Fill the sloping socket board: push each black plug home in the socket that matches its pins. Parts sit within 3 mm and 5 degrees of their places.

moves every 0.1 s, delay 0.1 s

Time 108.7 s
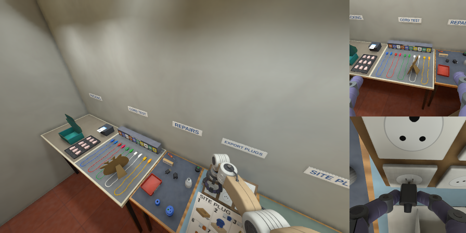C533 R554684336496600492586499449018t500483646i500518646e564611275 L363566278524550583596500472126t500575646i500426647e378548175

R504506505
R504507505
R505507506t500530483
R506508507
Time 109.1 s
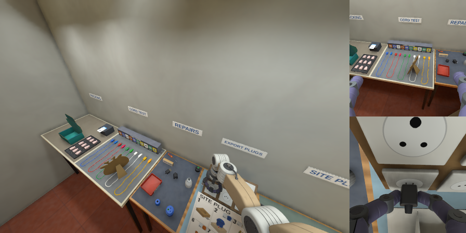C532 R555686338496600491586499449017t500484645i500519645e564609279 L363566278524550583596500472126t500575646i500426647e378548176

R505507506
Rt500530483i500456473
R505505505501500500500
hold
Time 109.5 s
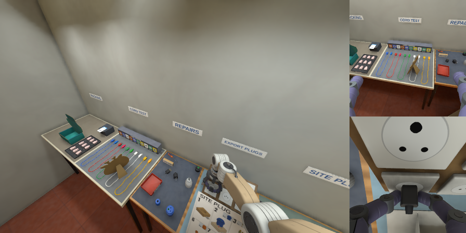C532 R556686339496600491586499449017t500485645i500519645e565608280 L363566278524550583596501472126t500575646i500426647e379548176

hold
R503502502t500519491i500471487
R501498499t500503499i500494499
R498488494t500498500i500501500
R498476488500501500500t500497500i500503500
